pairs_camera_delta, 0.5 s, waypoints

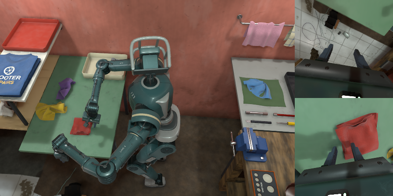R -383 182 1697, -24 58 78, -97 -21 -14, 43. L -436 351 1421, 1 61 79, 100 -8 5, 66. Base. Camera 2274, -1 -61 -79

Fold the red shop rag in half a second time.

R: position x=+37 y=-2 z=-6 rotation rx=-0.2 ry=+3.2 rz=-2.5 grip=+7 | L: position x=+0 y=+0 z=+0 | base forward=+0 left=+0 turn_left=+0.0
